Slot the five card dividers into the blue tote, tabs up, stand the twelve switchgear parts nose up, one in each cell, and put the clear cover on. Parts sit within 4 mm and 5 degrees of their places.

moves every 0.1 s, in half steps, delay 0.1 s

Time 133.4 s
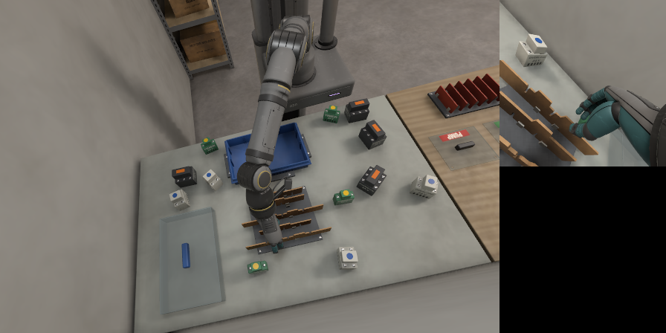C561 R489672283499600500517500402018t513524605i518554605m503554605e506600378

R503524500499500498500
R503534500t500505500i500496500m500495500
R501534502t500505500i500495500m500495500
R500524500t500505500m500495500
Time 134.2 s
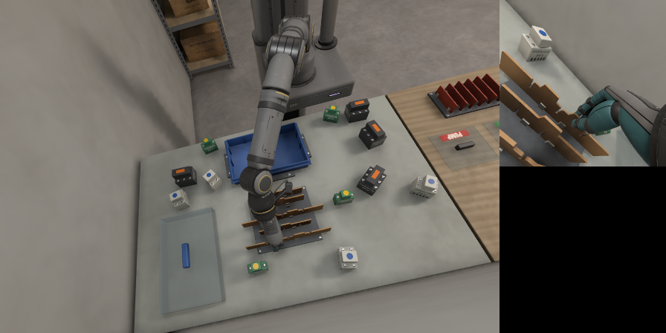C561 R489678283500600500517500402000t513532605i518545606m503545606e505603377

Rt500508497i500497498m500497498
Rt501509497
Rt501509497i499496498m500496498
hold
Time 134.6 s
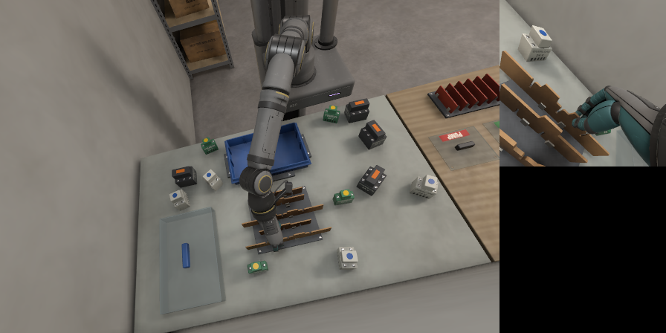C561 R489678283500600500517500402000t513533605i518545605m503545606e505603377

hold
hold
R500496500
R500484500
R500468500
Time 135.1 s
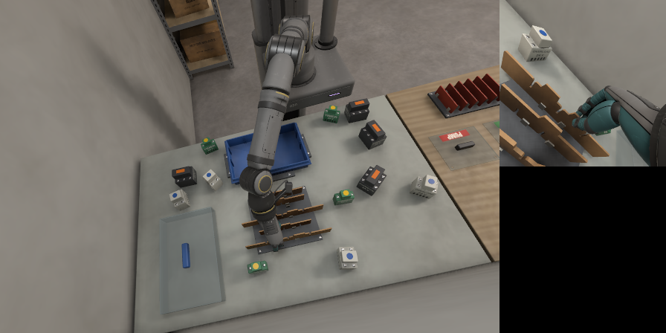C561 R489678283500600500517500402000t513533605i517545605m503545606e505603377

R498442501
R499420506
R496406525
R490408551
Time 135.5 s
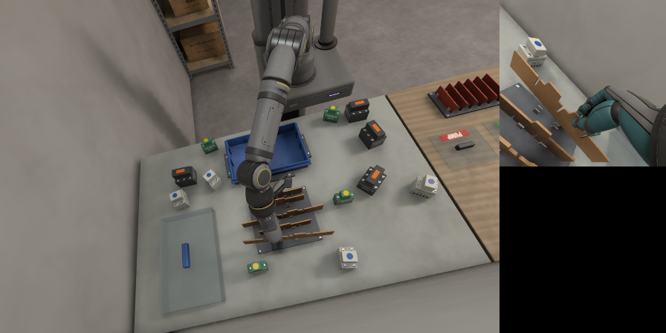C561 R489669283500600499517499402000t513533605i517545605m503544605e506599379

R484436586
R480466611
R479490627
R479498631
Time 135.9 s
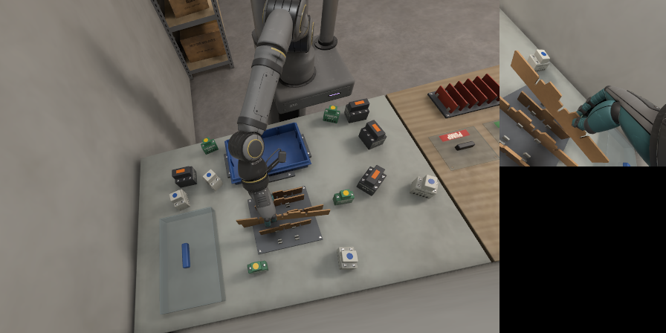C561 R486658297500600499517499401000t513533605i517545605m503544605e506585389

R479500634
R476500634
R476500634t499508498i500495499
R476502634
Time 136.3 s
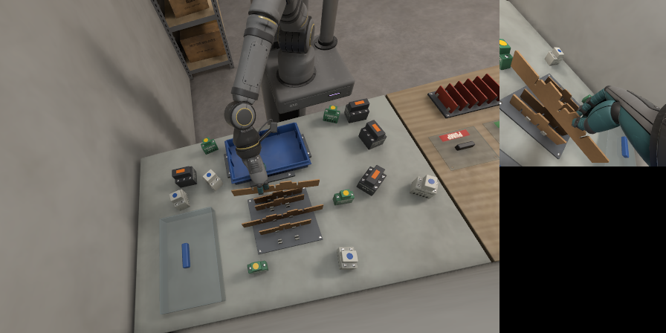C561 R482658320500600499517499401000t513533605i517545605m503544605e505573404

R476502634
R476502634
R476502631
R479506624
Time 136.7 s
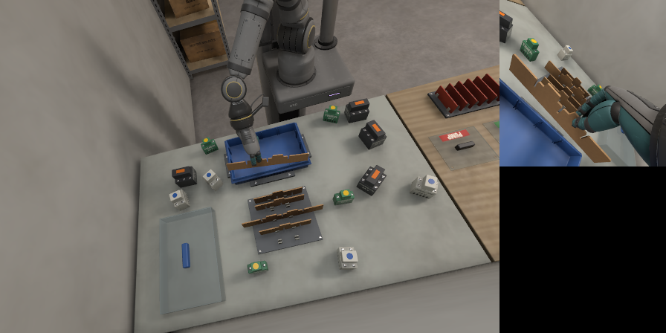C561 R478658342500600499517499401000t513533605i517545606m503544605e507567418

R483520596
R488534565
R494532532
hold
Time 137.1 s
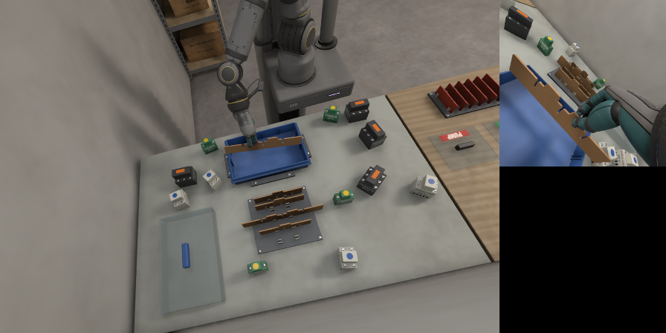C561 R475662358500600499517499402000t513533605i517545606m503544605e510565427

R500506503503500500500
hold
hold
R499500498
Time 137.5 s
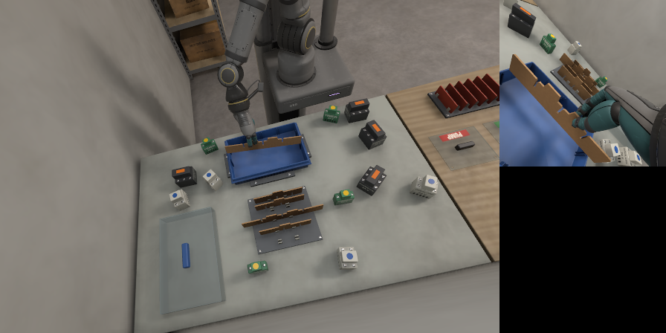C561 R475663359500600500517500401000t513533605i517545606m503544605e509565426

hold
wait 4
R500502497499494496500
R500506497497488492500
R499512496496484488500
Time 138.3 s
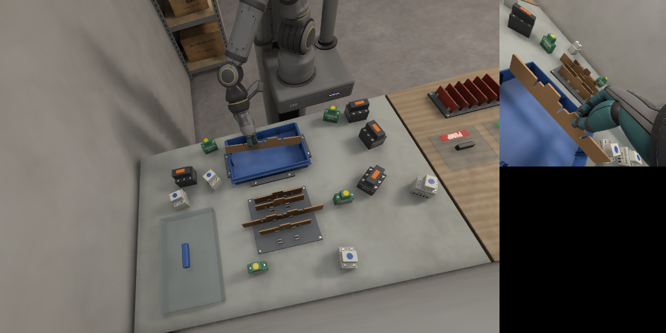C561 R475663359500600500518500402000t513533605i517545606m503544605e509565426

R499518496498484487500
R499520496
R499520498501494494500
R500514500
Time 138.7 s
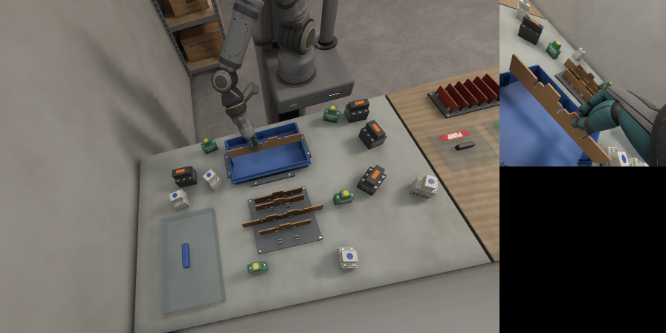C561 R475666358507600499526497404000t513533605i517545606m503544605e505567421

R500508500
hold
hold
hold
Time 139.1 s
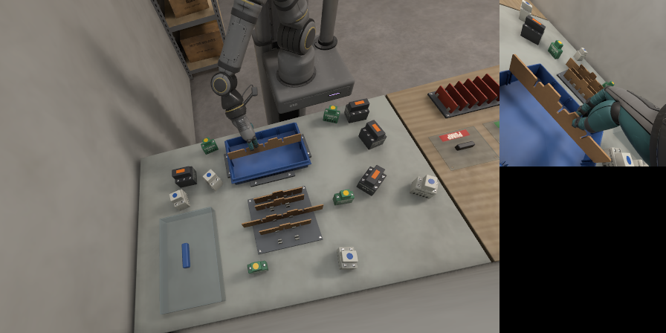C561 R475668358508600500527497404000t513533605i517545606m503544605e504567420

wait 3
R499500498t500509497m501497499
R499502498
R499506498500500503500
R502508499
R502510499498500504500
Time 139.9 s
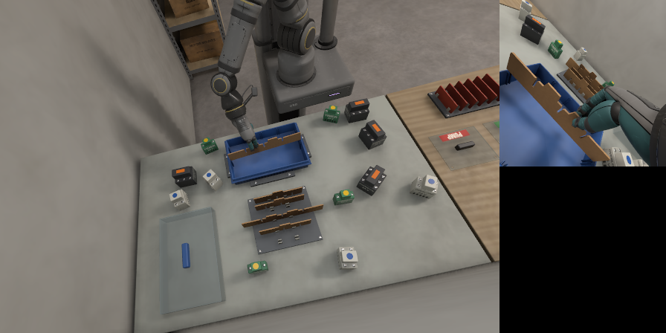C561 R475668358508600499527497404000t513534605i517545606m504545606e503568420

R502512499
R500510500
hold
hold
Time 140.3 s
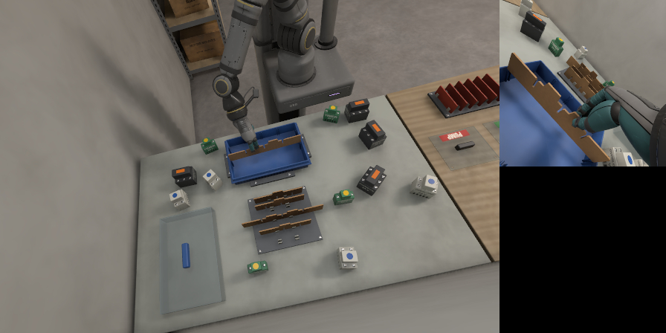C561 R475670358506600498527497404000t513534605i517546606m504545606e503568419

hold
hold
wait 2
R502490499
R502480499
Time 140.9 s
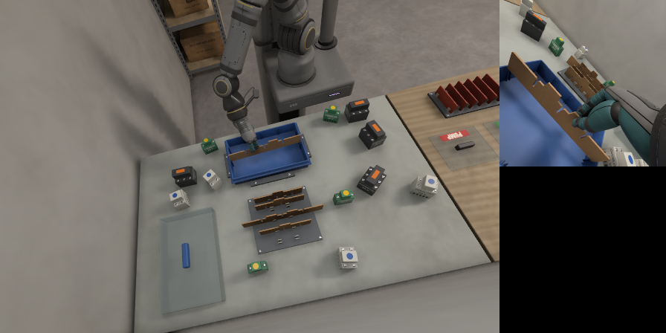C561 R475670358506600498527497404000t513534605i517546606m504545606e503568419

R502472499
R500472500
R499480498
hold
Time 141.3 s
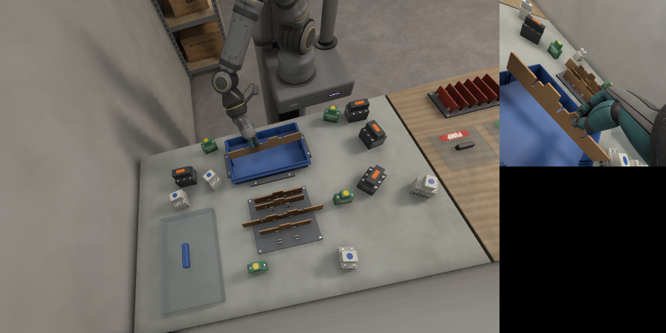C561 R476666358506600498527497404000t513534605i517546606m504545606e505567421

hold
hold
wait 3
R500504500498502501500
R498508501497504502500
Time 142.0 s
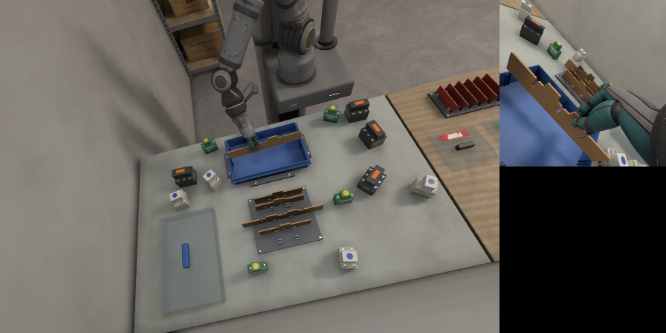C561 R475665358506600498527497404000t513534605i517546606m504545606e505567422

R498512501
R500514500497504500500
hold
hold
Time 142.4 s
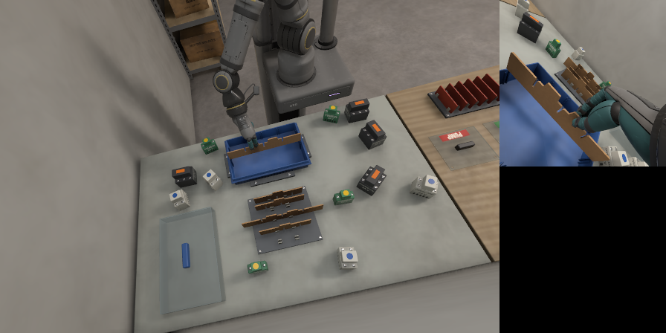C561 R475667358505600496525495403000t513534605i517546606m504545606e505567422

hold
hold
Rt501508497
hold
hold
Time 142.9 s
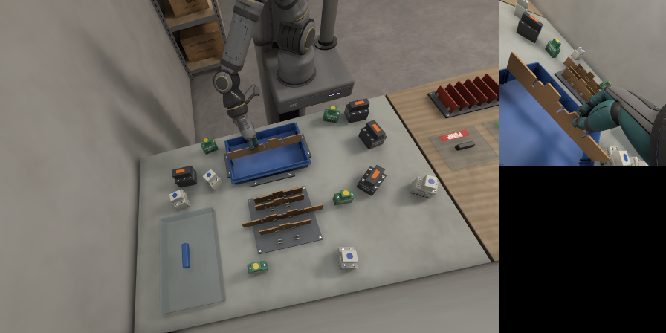C561 R475668358506600496525495403000t513534605i517546606m504545606e505567421

R499502498
hold
R499506498500500503500
R500508500
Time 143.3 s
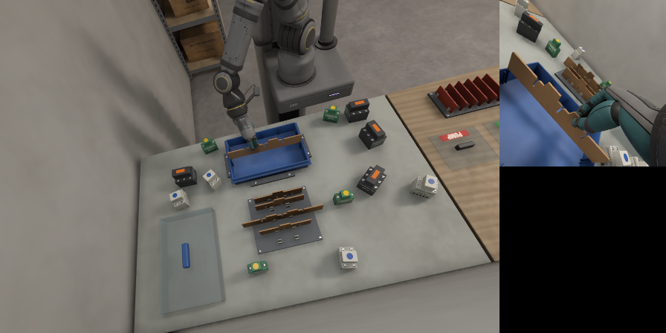C561 R475668358506600496525495403000t513534605i517546606m504545606e504567421

R502512499501500504500
R502512499
hold
R502508499
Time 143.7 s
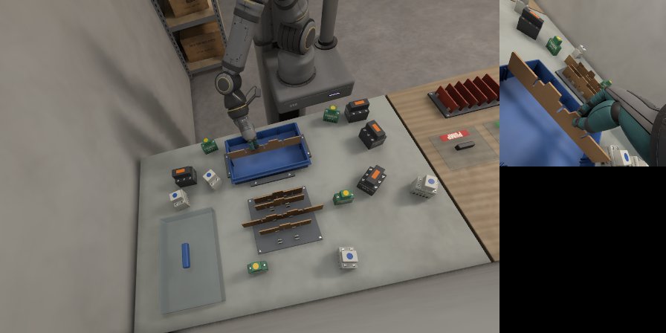C561 R475669358504600496525495403000t513534605i517545606m504544606e504567421

hold
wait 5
R500494500
R500484500
R500476500
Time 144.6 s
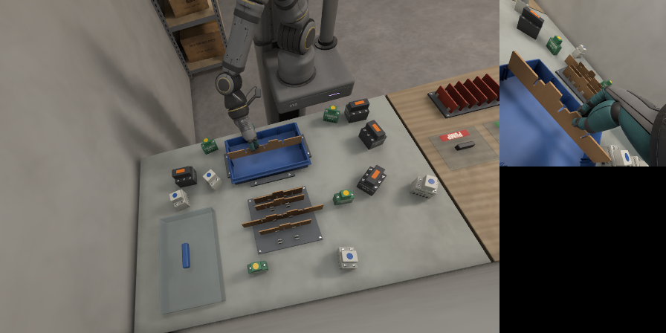C561 R475669358504600496525496403000t513534605i517546606m504545606e504567421

R502472499
R500480500
R499488498
R499496498
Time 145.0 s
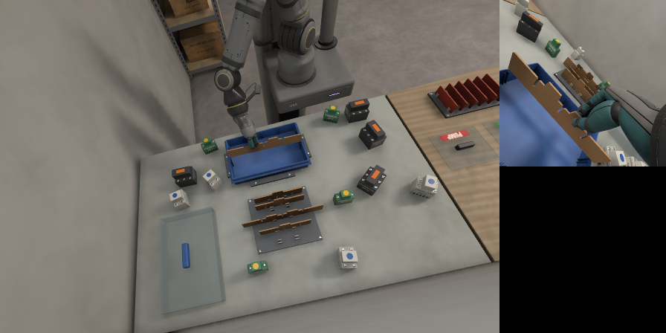C561 R476666358503600496525496403000t513534605i517546606m504545606e506566423

hold
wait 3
Rt500506498i500496499
hold
hold
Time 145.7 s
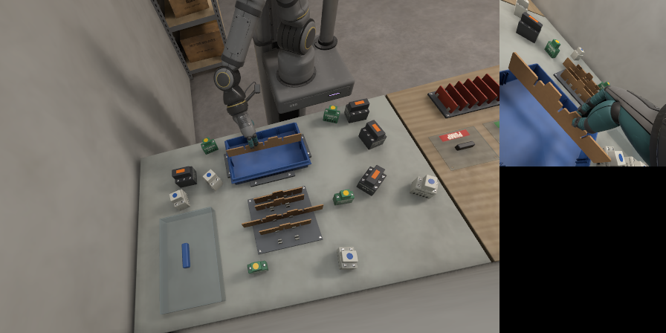C561 R475665358504600496525496403000t513534605i518546606m504545606e506566423

hold
hold
Rt500507498
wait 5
R500500497
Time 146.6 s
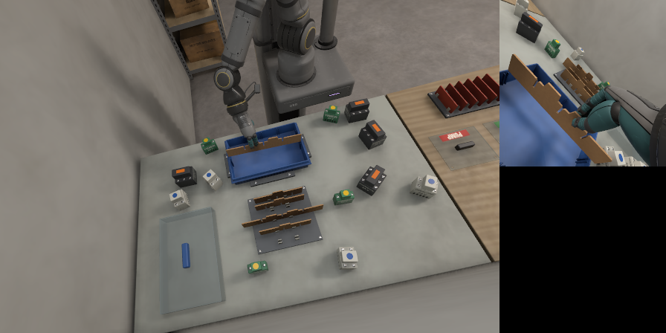C561 R475665358504600496525496403000t513534605i518546606m504545606e506566423

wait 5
R499504498498496494500
R496508498496494488500
R496516498
R497518500
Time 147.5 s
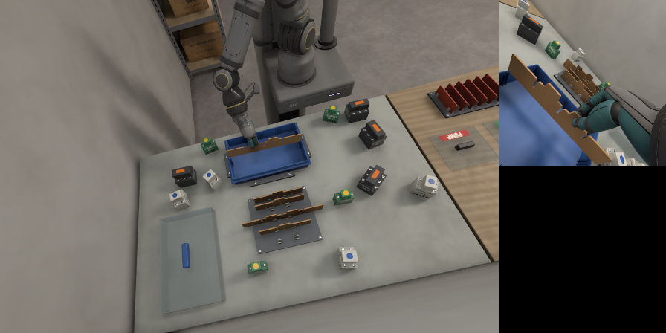C561 R476666358506600496526494404000t513534605i518546606m504545606e505567422

R500514500500500497500
hold
hold
hold
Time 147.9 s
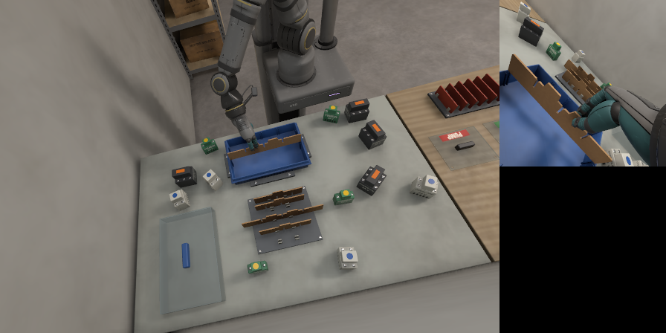C561 R475668358509599495527493404000t513534605i518546606m504545606e503568420

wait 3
R499500498
R499502498
R499506498500500503500
R500508500
R502510499
R502512499
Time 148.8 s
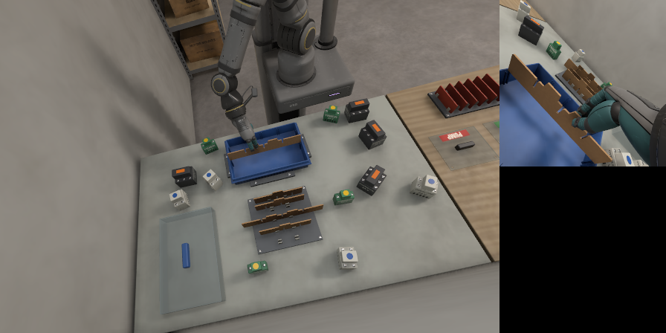C561 R475669358509600495527493404000t513534605i518546606m504545606e503568419

hold
hold
hold
hold
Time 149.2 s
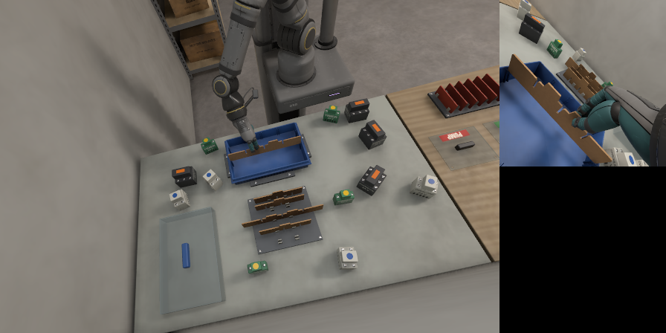C561 R475670358508600495527493404000t513534605i518546606m504545606e502568419

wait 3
R502512499
R502526499
R500538500e484512472
R499542498
R499538498
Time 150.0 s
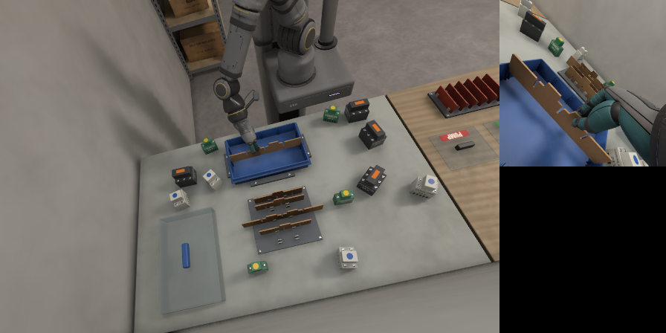C561 R475674358508600495527493404000t513534605i518546606m504545606e500569416

R502532499
R500520500
hold
hold
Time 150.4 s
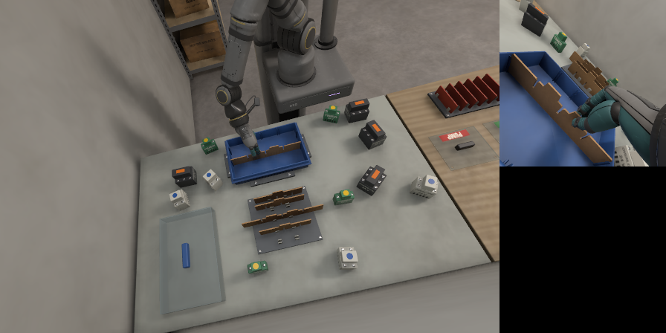C561 R475679358508600495527493404000t513533605i518546606m504545606e498571412

hold
Rt501505499i500497499m500497499
R499498498t500502500i500499500m500499500
Rt500499500i500501500m500501500
R500494497i500501500m500502500
R502478499t500498500i500502500m500502500
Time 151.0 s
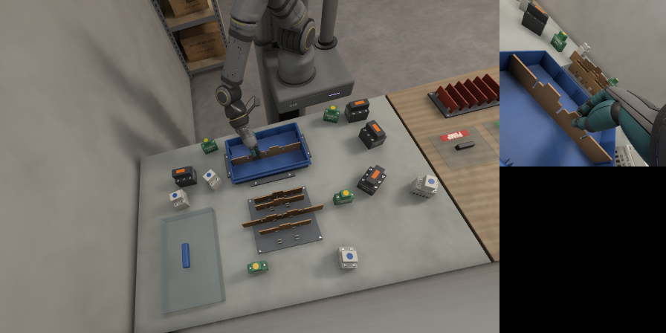C561 R475680358508600495527493404001t513533605i518546606m504545606e498571412

R500458497t500498500i500503500m500503500
R503436483t500494499i500506499m500506499
R506428461501502502500t500493499i500508499m500508499
R514444428502502503500i500506499
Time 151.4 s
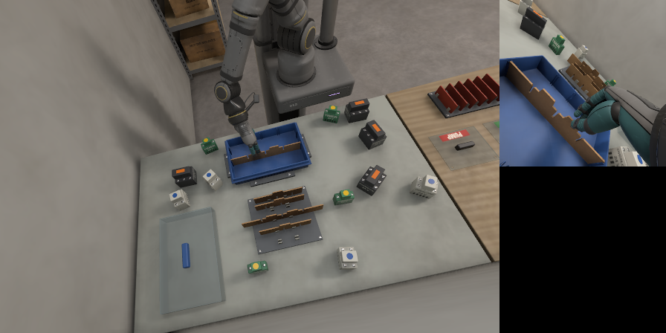C561 R475674357508600495527493404006t513530605i518549606m504549606e501569415

R519468400504504505500t499496500i500503500
R520490381504506505500
R521498373502508506500
R521500373
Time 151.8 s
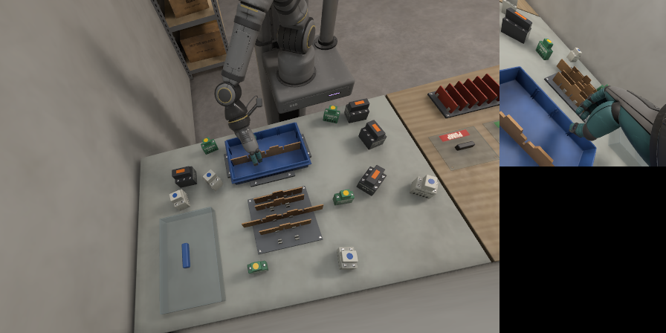C561 R478667343506600497525495403018t513524604i518555605m504555605e503569414

R524500374501506504500
R524500374502506503500
R523502375504508505500
R521502376502506506500
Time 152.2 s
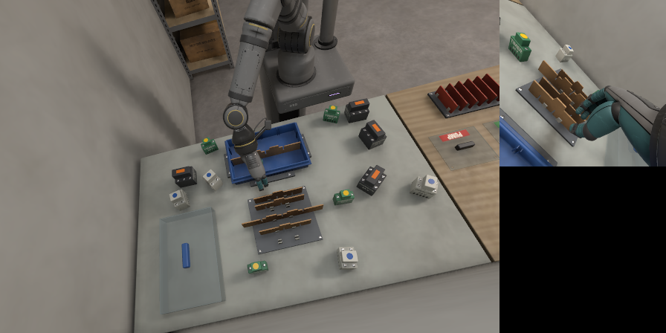C561 R482667322503600498521498402019t512524605i518555605m504555605e504575402

R521508383502506506500
R515522412
R509536444
R502532476
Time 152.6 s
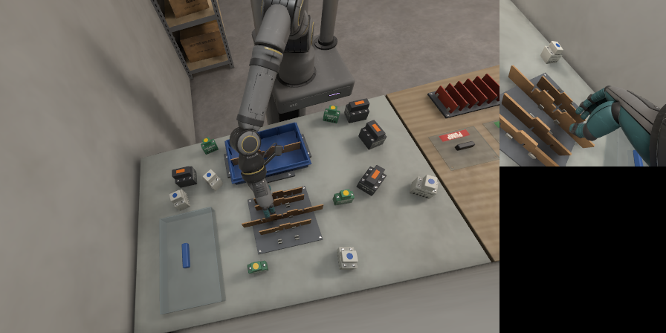C561 R485668303501600500518500402019t512524605i518555605m504555605e506583390

R500518490
hold
hold
hold
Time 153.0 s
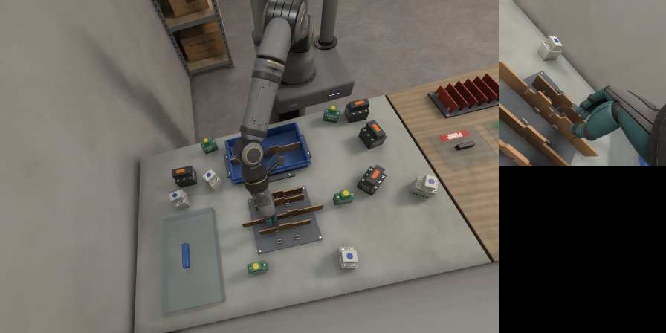C561 R486672300500600500518500402019t512524605i518555605m504555605e506587387

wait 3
R500500503
hold
hold
R500498500
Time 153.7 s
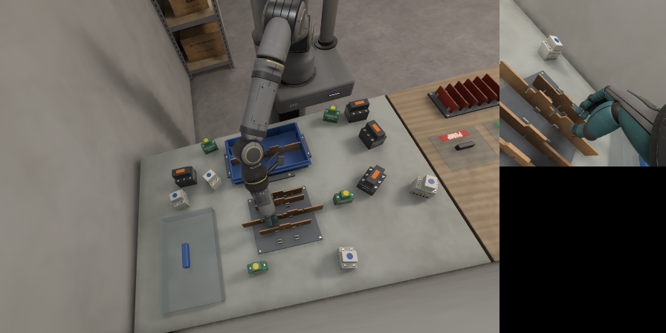C561 R485672300500600500518500402019t512524605i518555605m504555605e506587387

hold
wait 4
R500514500500502500500t500506500i500495500m500495500
R502526499
R503536500t500506500i500494500m500495500
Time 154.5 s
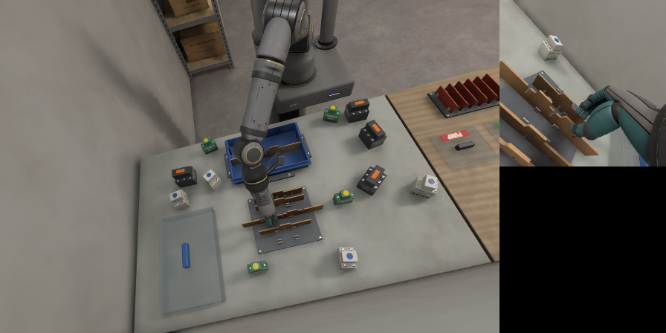C561 R486673300500600500517500402014t512526605i518553606m504553605e505587387

R502534499t500505500i500494500m500495500
R500524500t500505500i500494500m500495500
R500512500t500505500i500494500m500495500
Rt500505500i500495500m500495500
